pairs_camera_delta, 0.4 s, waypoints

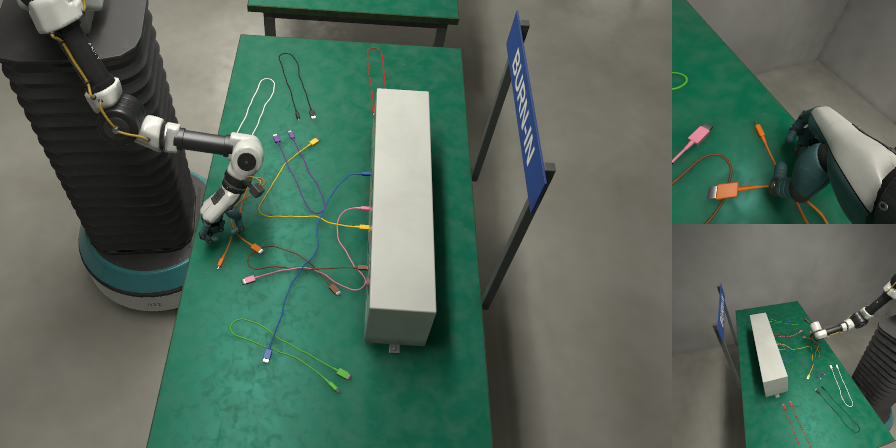R -274 37 1573, 10 76 64, -90 35 -28, 17, tips 17 25 106, 17 70 107, 7 44 74, -10 40 66, -22 39 60. Base. Camera 1344, 3 -57 -82

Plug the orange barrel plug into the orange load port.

position x=-1 y=-1 z=-1 grip=-1 thumb thumb_x=+0 thumb_y=+0 thumb_z=+0 index index_x=+0 index_y=+0 index_z=-1 middle middle_x=+0 middle_y=+1 middle_z=-1 ring ring_x=+0 ring_y=-1 ring_z=+1 little little_x=+1 little_y=+0 little_z=-1 | base forward=+11 left=-3 turn_left=-3.6
